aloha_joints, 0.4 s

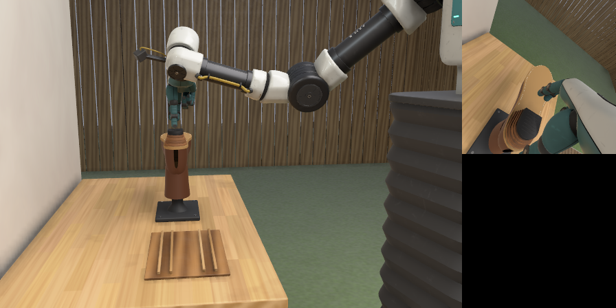R joints 35 30 69 -16 -100 82, 476 -578 269, 4 -6 -100, -20 -98 5, 95, tips 15 -8 124, 24 103 125, 6 102 126, -10 41 60, -22 40 55. Torso joints 448. Base. Camera 731 649 420, -31 -93 -20, -95 32 0
[0.616, 0.517, 1.199, -0.280, -1.754, 1.433, 0.99, 0.015, -0.008, 0.124, 0.024, 0.103, 0.125, 0.006, 0.102, 0.126, -0.010, 0.041, 0.060, -0.022, 0.040, 0.055, 0.448, 0.000, 0.000, 0.000]

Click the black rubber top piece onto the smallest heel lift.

[0.292, 0.528, 1.581, -0.501, -1.571, 1.832, 1.00, 0.015, -0.012, 0.123, 0.024, 0.106, 0.125, 0.006, 0.106, 0.126, -0.010, 0.041, 0.064, -0.021, 0.038, 0.058, 0.448, 0.000, 0.000, 0.000]
